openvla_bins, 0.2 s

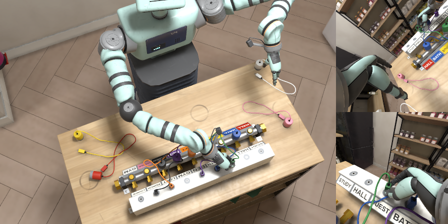R 255 200 1471, 53 11 84, 44 81 -39, 2, tips 13 30 104, 14 51 106, 5 37 53. L 404 -150 1452, 4 39 92, -37 -85 38, 52, tips 12 5 105, 13 -83 105, 6 -37 62. Base. Camera 1572, -4 -39 -92

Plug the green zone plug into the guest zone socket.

128 128 129 118 116 133 0 128 128 128 128 128 128 128 128 128 128 128 128 128 128 128 166 128 128 128 128 128 128 128 128 128 128 128 128
